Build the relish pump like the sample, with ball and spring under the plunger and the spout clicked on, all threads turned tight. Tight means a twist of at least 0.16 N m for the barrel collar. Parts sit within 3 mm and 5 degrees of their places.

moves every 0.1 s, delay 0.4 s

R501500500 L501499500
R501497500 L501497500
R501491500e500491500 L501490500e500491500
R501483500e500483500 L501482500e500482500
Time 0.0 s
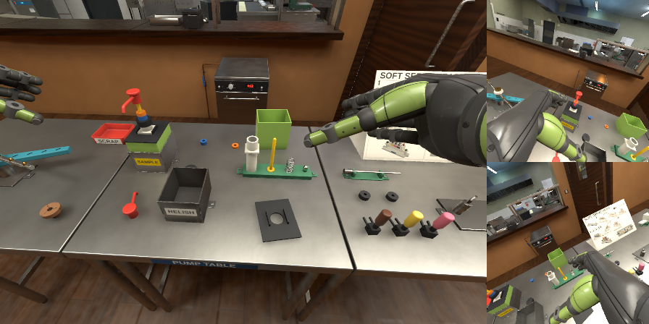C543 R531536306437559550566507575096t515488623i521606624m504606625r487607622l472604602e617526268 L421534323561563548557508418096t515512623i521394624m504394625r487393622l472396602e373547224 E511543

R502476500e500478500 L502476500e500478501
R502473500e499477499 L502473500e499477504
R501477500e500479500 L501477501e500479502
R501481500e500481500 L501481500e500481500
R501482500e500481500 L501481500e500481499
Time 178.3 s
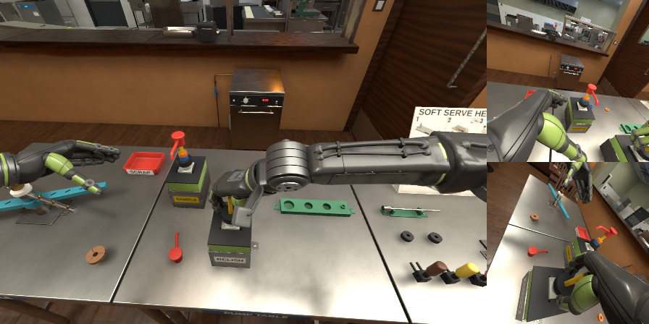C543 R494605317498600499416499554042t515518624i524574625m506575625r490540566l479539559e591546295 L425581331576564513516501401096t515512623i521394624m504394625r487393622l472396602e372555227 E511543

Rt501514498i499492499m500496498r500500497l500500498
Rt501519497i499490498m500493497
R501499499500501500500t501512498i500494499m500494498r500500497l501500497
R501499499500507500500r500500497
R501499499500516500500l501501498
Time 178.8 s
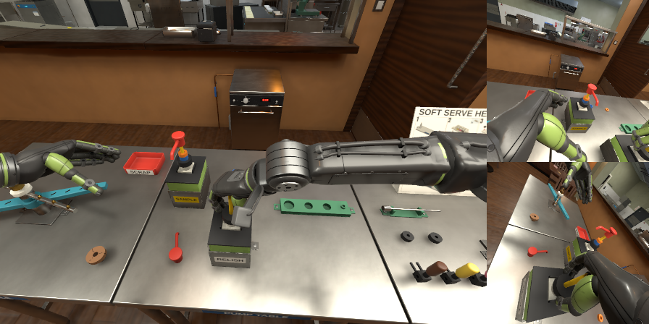C543 R494605317498600499416499554041t515516624i524573625m506570626r490540566l479539559e591546295 L425581331576564513516501401096t515512623i521394624m504394625r487393622l472396602e372555227 E511543

R501499499501525500500t501511499r500500497l500501498
R501499498501531500500t503511499l500500498
R501499498500531500500t505513498i498493499m499493498r500501497l500500498e479496508
R500499498500528500500t508515498i498492499m499492498l500501498
R500499497500526500500t510516497i498492498r500501497l500501498
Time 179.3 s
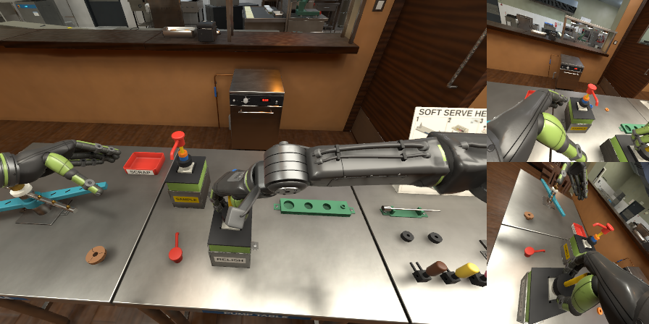C543 R494605318498600499422499563038t514518624i524571625m506571625r490540562l479540556e590546296 L425581331576564513516501401096t515512623i521394624m504394625r487393622l472396602e372555227 E511543

R500499496500524500500t511517497i498488497m500492498r500501498
R499500497500523500500m500493498l500501499
R498500497500523500500e474498506
R498500497500524501500t514516497i498487497m500497499r500501499
R497501497500524501500
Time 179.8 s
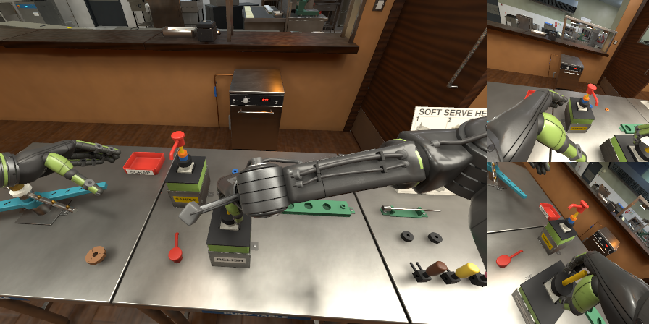C543 R494605318499600500465499594034t509520624i524571625m506568624r490541558l478541552e580545299 L425581331576564513516501401096t515512623i521394624m504394625r487393622l472396602e371555227 E511543

R497502497499523500500
R497501498499522500500t515513498i498486497
R497501498500515500500e484501502
hold
hold
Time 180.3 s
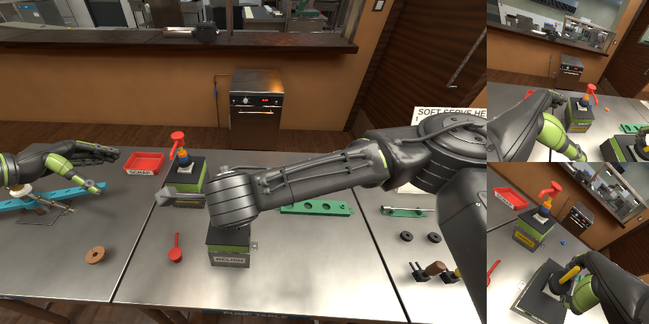C543 R494605318499600501508499600028t509524623i524571625m506563623r490543556l478542551e568545302 L424581331576564513516501401096t515512623i521394624m504394625r487393622l472396602e371555227 E511543

hold
hold
R496502499499493501500
R496501499500487501500
R496501499500484500500
R496502499500484500500
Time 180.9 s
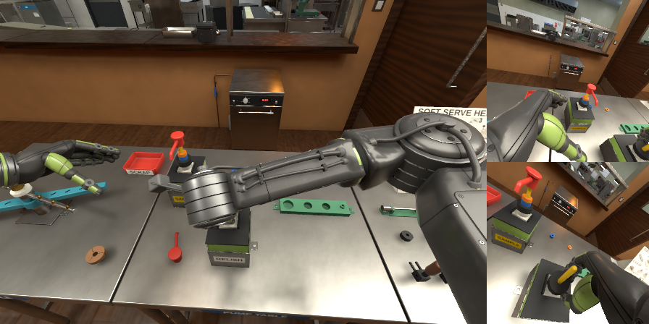C543 R495604318500600501530499596024t510526623i523569625m506562623r490543556l478542551e562546303 L424580331576564513516501401096t515512623i521394624m504394625r487393622l472396602e371555228 E511543

R495501498500489501500
R495501498t510511498i499488497m500499500
hold
hold
Rt505505499i500494499
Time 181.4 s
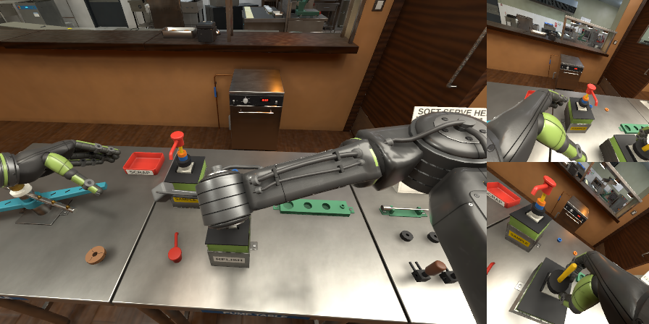C543 R495604318500600501510499600026t514525623i522569625m506562623r490543556l478542551e568545302 L424580331576564513516501401096t515512623i521394624m504394625r487393622l472396602e371555228 E511543

R495502498t501500500i501500500m500501500
Rt500498500i500502500m500503500
R495502498499499500500t501496500i500504500m500505500
Rt502490500i500509499m500515501r500499502l500499501
Rt503488501i501511500m500519502r500497503l501498505
Rt503489501i502507500m501518502r500498506l500499503
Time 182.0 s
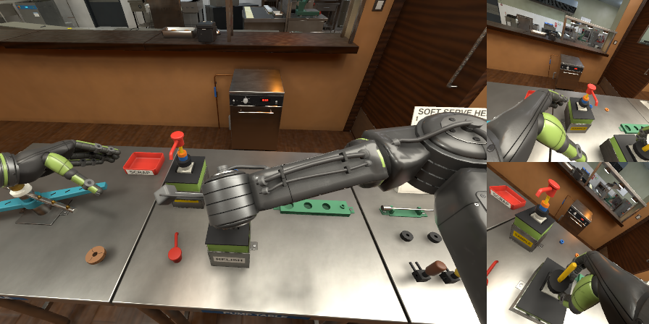C543 R495604318499600501507499600027t514524623i522570626m506561623r490543556l478542551e569545302 L424580331576564513516501401096t515512623i521394624m504394625r487393622l472396602e371555227 E511543

R502499498t501497501i502501500m501507501r500499504l501498503
Rt500502500m501500500l501498503
Rm500497500r500500502
Rr500500502l500500502
Rr500500502
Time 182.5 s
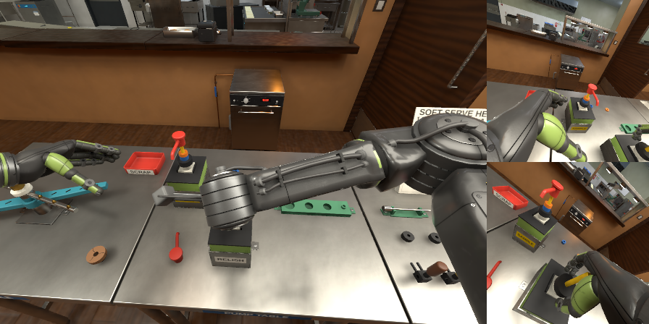C543 R494605318499600501506500600057t515510624i523583626m506582625r490540560l478540555e569546302 L425581331576564513516501401096t515512623i521394624m504394625r487393622l472396602e372555227 E511543

Rr500500502l500500501
Rr500500502l500500502
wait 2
Rt500505500i500495500m500495500
hold
Rt500505500i500495500m500495500
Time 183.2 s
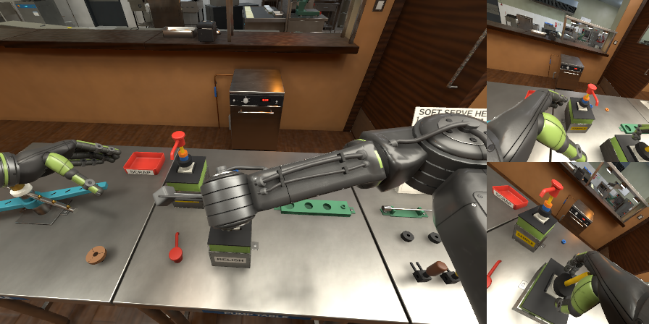C543 R494605317499600500506500600055t515512624i524581625m506582625r490540565l478538559e569545302 L425581331576564513516501401096t515512623i521394624m504394625r487393622l472396602e372555227 E511543

Rt500504500i500495500m500495500
Rt500504500i500495500m500495500
Rt499500500i500495500m500495500
Rt500499500i499500500m500498500
Rt500508499i499497499m500497499l501501499
Rt501517497i499493499m500494498r500500497l501500497
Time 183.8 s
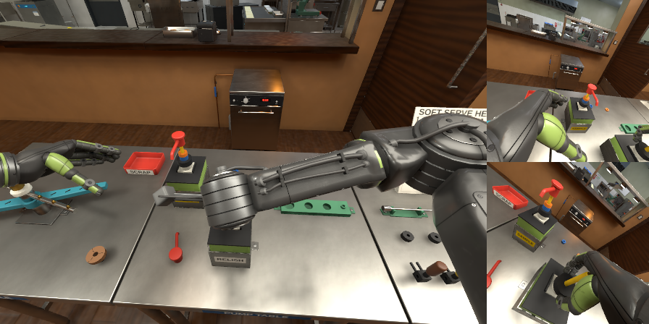C543 R494605317499600500506500600043t515517624i524575625m506575625r490540566l478539560e569545302 L425581331576564513516501401096t515512623i521394624m504394625r487393622l472396602e372555227 E511543

Rt501520496i499491498m500492497l501500497
R501499499500505500500t501518496r500500497l501500497
R500500499500513500500t501518496i499490498m500491497r500500497l501500497
R500500499500519500500r500500497e479499502
R501500499500521500500t503519496i499490498m499490497r500500497l500500498
R501500499500521500500t506522495i499489498m499488497r500500497l500500498
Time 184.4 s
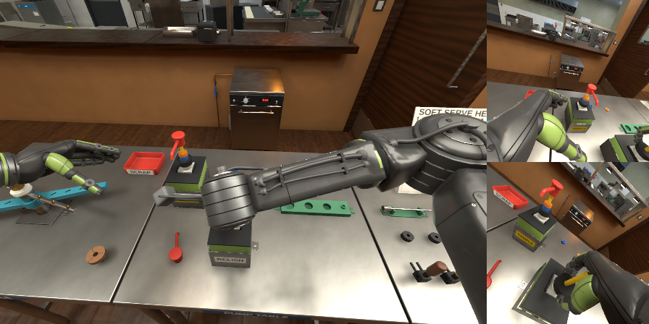C543 R494605317499600500506500600038t515520624i523573625m506572625r490540563l479539557e569545302 L425581331576564513516501401096t515512623i521394624m504394625r487393622l472396602e372555227 E511543

R501499499500521500500t508521496
R502499499500517500500t511521496r499501498l500501498
Rt513522495m499488496
hold
Rt515522495i497490498r500501499l500501499
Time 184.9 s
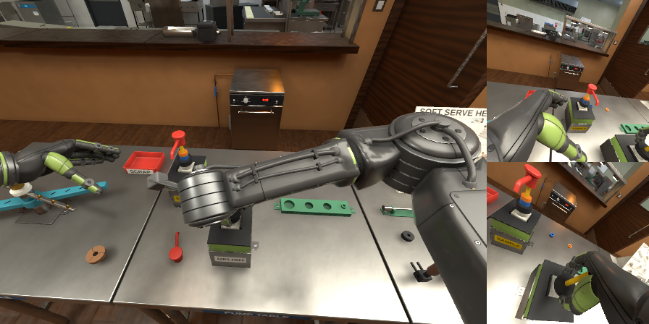C543 R494605318500600500537500593036t509520624i524571625m507572625r491540559l479539554e561546303 L425580331576564513516501401096t515512623i521394624m504394625r487393622l472396602e372555227 E511543

hold
hold
R500500500500495500500t516521495m500490497r500502499l500501500
R500500500500488500500
R500499500500485500500t515520496m500491498
R499500500501486500500t513519496m500492498
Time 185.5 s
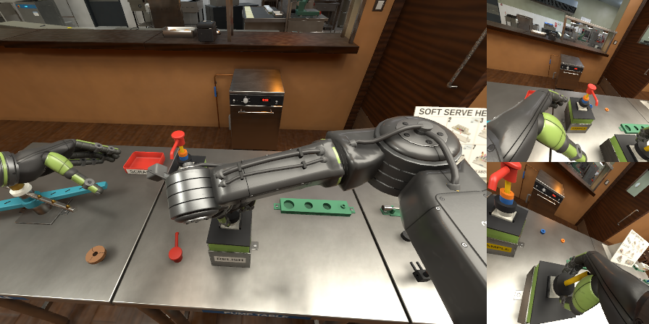C543 R494605318500600500549500587036t509521624i525571625m506571625r490541557l478541551e557547303 L425580331576564513516501401096t515512623i521394624m504394625r487393622l472396602e372555227 E511543

R499500500501491500500m500493498
Rt509519496m500494498
Rt507519496i497489497
hold
Rt505514497i498492498m500496498
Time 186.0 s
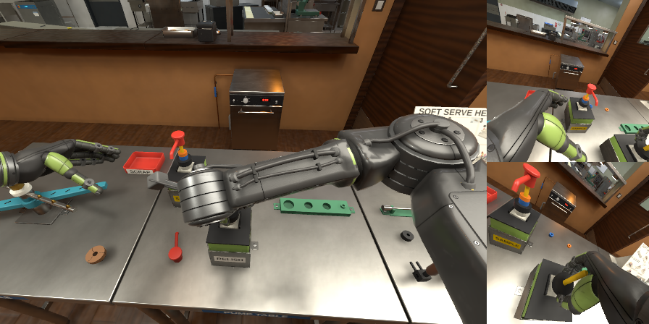C543 R494605318500600501531499595036t516520624i525572626m506570625r490543556l478542551e562546303 L425580331576564513516501401096t515512623i521394624m504394625r487393622l472396602e371555228 E511543

Rt502505500i500497500m500498500
Rt500499500i501501500m500501500
Rt501497500i501503500m500503500
R500501499t501495500i500505500m500505500
Rt500492500i499509500m501511500r500500503l501498502
Rt499495500i499506500m501510500r500499504l501497503
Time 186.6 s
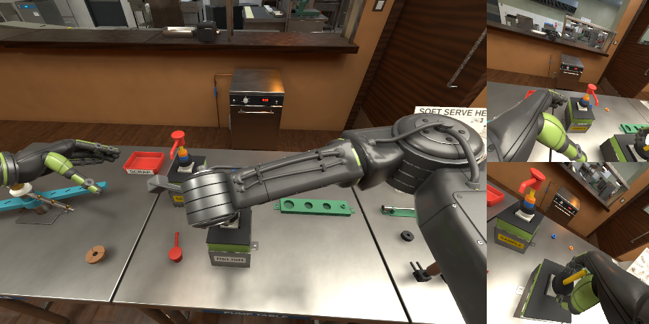C543 R494605318500600501528499596037t516519624i524573625m505570625r490543556l478542551e563546303 L425580331576564513516501401096t515512623i521394624m504394625r487393622l472396602e372555227 E511543

Rt499498500m501505500r500498507l500498505
Rr500499504
Rt499501500r499501503l500500503
Rr500500502
Ri500499500r500500502l501500502
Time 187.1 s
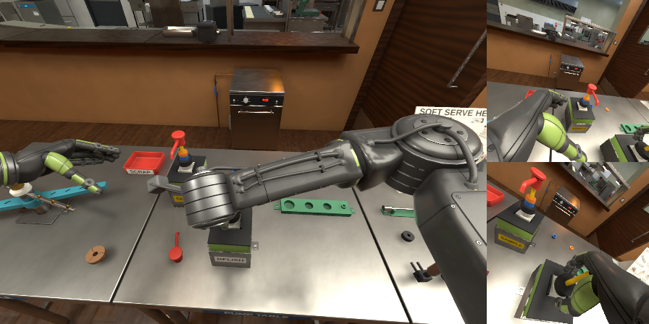C543 R494605318500600501528499596055t516511624i524582626m506581625r490542558l479540553e563546303 L425580331576564513516501401096t515512623i521394624m504394625r487393622l472396602e372555227 E511543

hold
Rr500499501l500500502
Rr500499501
Rr500499501l500500501
R501495499
R501490499
R501481498e501489499
R501473498e500484498
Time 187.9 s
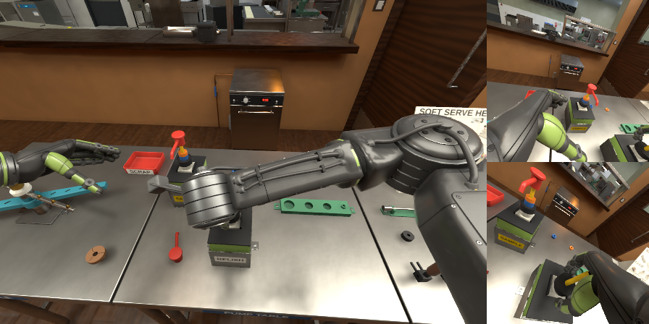C543 R494605318500600501528499596054t515512624i524581626m506582625r490541565l478539559e563546303 L425580331576564513516501401096t515512623i521394624m504394625r487393622l472396602e372555227 E511543

R501466499e500476496
R501462499e500464492
R500463498e500462490
R500469498499500501500e500467489
R501478499e500479492
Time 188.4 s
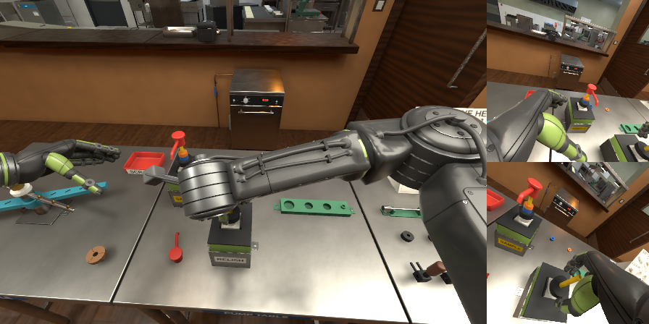C543 R494598318500600501528499596054t515512624i524581626m506582625r490540566l478539560e563542302 L425581331576564513516501401096t515512623i521394624m504394625r487393622l472396602e372555227 E511543

R501486499500500500500
R501493499
hold
hold
hold
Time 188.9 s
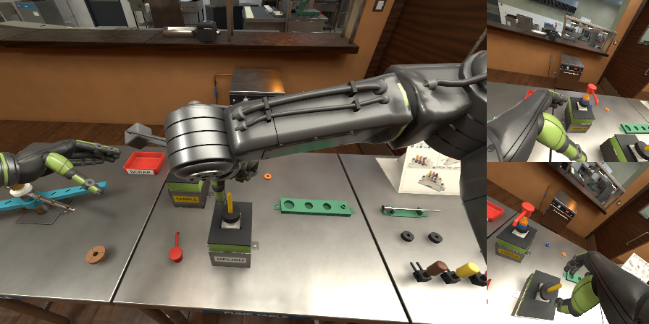C543 R494581318499600500529500596054t515512624i524581626m506582625r490540566l478539560e564525298 L425580331576564513516501401096t515512623i521394624m504394625r487393622l472396602e372555227 E511543

Rt500499500i500502500m500499500
Rt500494501i498508501m499490497
Rt500486501i495516501m499471480
Rt500480499i493520498m499466461
Rt500482498i494515497m500476457
Ri498508498m500491472
Ri498503499m501497491
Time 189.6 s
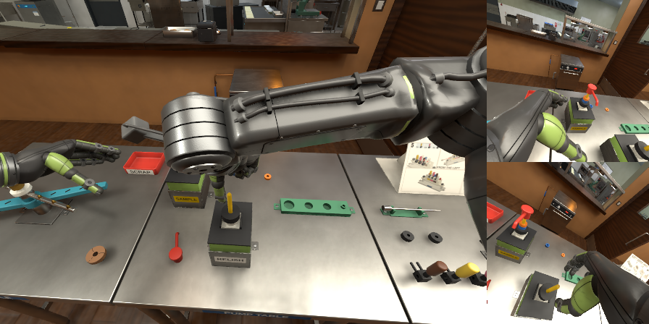C543 R494580318500600500529500596056t515510625i523584626m506579625r490540566l478539560e564525297 L425580331576564513516501401096t515512623i521394624m504394625r487393622l472396602e372555227 E511543

Rm501499496
Rm501500497
R502500502t500515502i500489502
R503501507501500501500t500516502
R504500516501500503500t500513501i500486501
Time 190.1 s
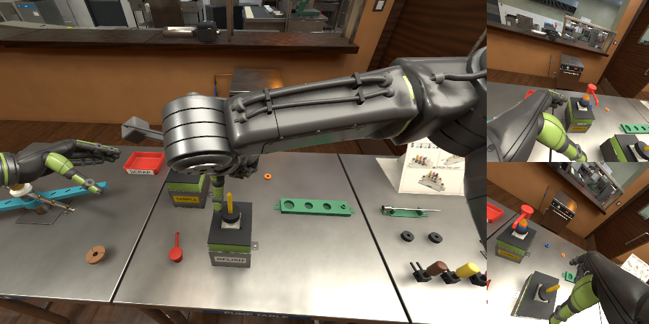C543 R494580318500600500529500596072t515488623i516605624m505543577r490540566l478539560e564525297 L425580331576564513516501401096t515512623i521394624m504394625r487393622l472396602e372555227 E511543

R507497528501501505500t500508500i500489500
R510496539502502507500t500509499i500490499
R514494549503502509500t500511500i500490500e517510501
R516500553504502511500t500511500i500489500e520514501
R516510554505502513500t500501500i500497500e520521502
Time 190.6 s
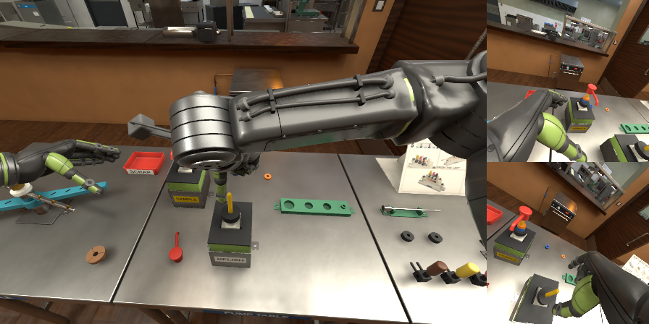C543 R495580322498600501528499596050t515503625i515593626m506543574r490540566l478539560e566526298 L425580331576564513516501401096t515512623i521394624m504394625r487393622l472396602e372555227 E511543

R515523551505502514500t500506499i500493499m500500498r500500499l500500499
R513532547506503515500t500502500i500497500m499500500r500500501l501500500
R511540542506503515500t500503500m500500501r500500501
R509545537506503515500t500503500i500496500m500500501r500500501
R507549532507503515500t501511498i501488498m500500497r500500497l500500498e507543500 Le499500500
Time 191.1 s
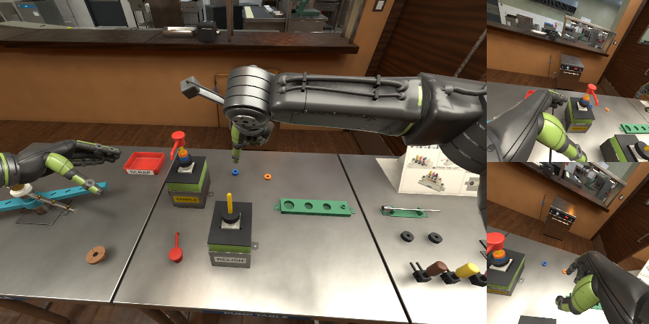C543 R500581348480598506532501595029t515516625i515577626m506543574r490540566l478539560e576534298 L425581331576564513516501401096t515512623i521394624m504394625r487393622l472396602e372555227 E511543

R505552529507503515500t500501500i500501500m500501500r499500500l499500500e503542498
R503554526506502514500t500497500m500500501r500500501
R500555524505502513500i499507501l500500501
R496551519505502511500
R492542514504502508500e478533498
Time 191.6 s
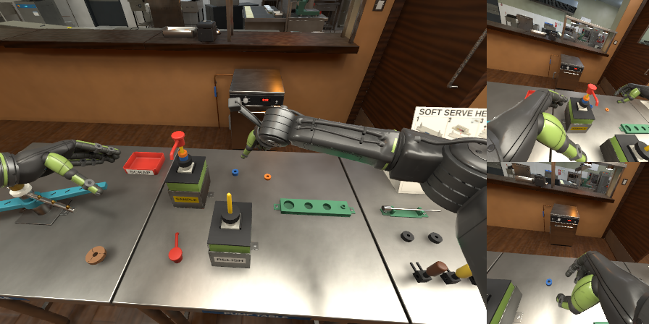C543 R504603372455588517537501593020t515522624i516570625m506543573r490540566l479539559e583555299 L425580331576564513516501401096t515512623i521394624m504394625r487393622l472396602e372554227 E511543

R490530510503501506500
R491519505
R495510502501501502500
R499502500
hold
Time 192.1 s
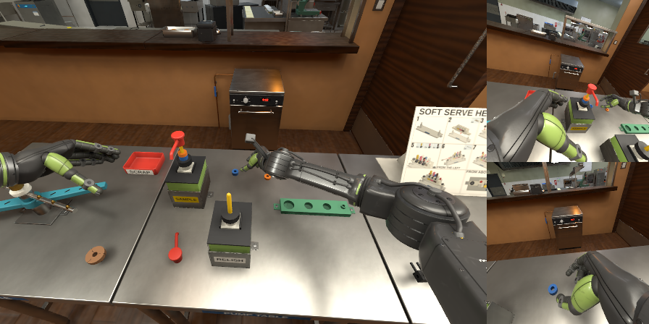C543 R503630385439575526540501592025t515519624i515574626m506543574r490540566l478539560e577577297 L425580331576564513516501401096t515512623i521394624m504394625r487393622l472396602e372554227 E511543

hold
hold
hold
hold
hold
